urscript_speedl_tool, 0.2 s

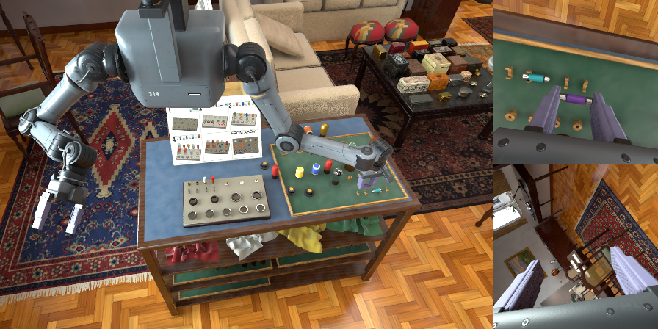R -525 825 496, -22 47 -85, 38 85 37, 94. L 506 1132 888, 0 100 0, -98 0 -17, 43. Base. Camera 2030, 0 75 66, 100 0 0

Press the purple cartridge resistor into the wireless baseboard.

speedl(in_tool([0.000, 0.000, 0.000, 0.00, 0.00, 0.00]), a=5) # right
rq_move(0) # right
speedl(in_tool([0.029, 0.002, -0.013, 0.05, -0.04, 0.13]), a=5) # left
rq_move(154) # left
set_base([0.000, 0.000, 0.00])
